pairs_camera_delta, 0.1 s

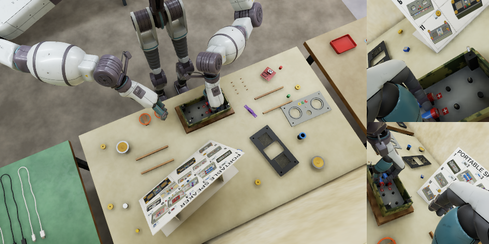R -139 -67 1068, 1 30 95, 86 49 -16, 119, tips 21 -14 152, 30 130 154, 6 130 155. L 125 -93 1229, -6 14 99, -47 -88 10, 5, tips 21 -39 153, 24 -73 154, 9 -55 79. Base. Camera 1185, -1 -31 -95

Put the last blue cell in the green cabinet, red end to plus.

R: position x=+0 y=+0 z=+0 thumb thumb_x=+0 thumb_y=+0 thumb_z=+0 index index_x=+0 index_y=+0 index_z=+0 middle middle_x=+0 middle_y=+0 middle_z=+0 | L: position x=+0 y=+0 z=+1 rotation rx=+0.1 ry=+0.0 rz=+0.0 grip=+10 thumb thumb_x=+0 thumb_y=+5 thumb_z=+1 index index_x=-2 index_y=-10 index_z=+2 middle middle_x=+0 middle_y=+0 middle_z=+0 | base forward=+0 left=+0 turn_left=+0.0
